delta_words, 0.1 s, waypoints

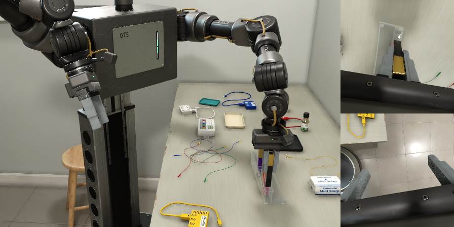R -177 378 851, 33 90 -28, 3 -30 -95, 110. L 294 605 1001, 0 100 -3, -100 0 3, 15. Camera 1500, 0 39 92, 100 1 0

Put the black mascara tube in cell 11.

R right 1 L down 3 tipaway 0 close 15
